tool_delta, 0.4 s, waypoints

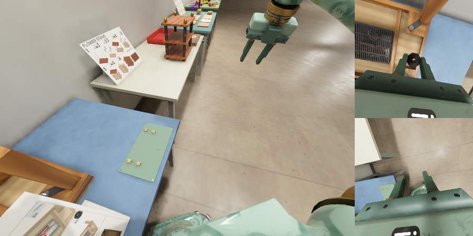R 266 189 440, -1 98 21, 97 6 -25, 45. L -603 279 124, -25 96 7, 26 0 97, 32. Base. Head -15 50. Camera 545, 0 77 64, 100 0 0

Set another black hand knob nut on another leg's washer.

R500500500 L516498544502500492468 B500500500
